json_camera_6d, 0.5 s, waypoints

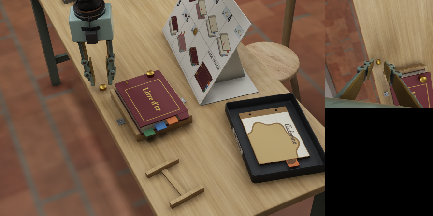R -193 -99 1700, 5 73 68, 100 -7 0, 42. Camera 1130, -5 -73 -68
{"arm": {"position": [-0.193, -0.099, 1.700], "rotation": [-0.048, -0.679, 0.732, 0.997, -0.071, -0.001], "gripper": 0.042}}

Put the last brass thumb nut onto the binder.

{"arm": {"position": [-0.191, -0.081, 1.717], "rotation": [-0.046, -0.679, 0.732, 0.998, -0.068, -0.001], "gripper": 0.042}}
